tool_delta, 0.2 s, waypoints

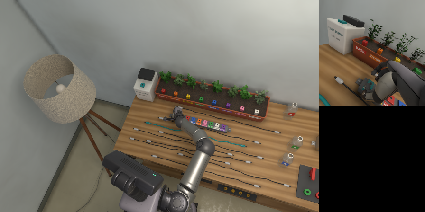R -146 1571 722, -44 89 13, 28 -1 96, 15, tips 14 20 91, 14 59 91, 5 36 62, -8 34 55. Base. Camera 2460, -13 89 45, 99 15 0

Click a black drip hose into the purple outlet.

R531496550499505503501t500500500i500500500m500500500r499500500 B500500500
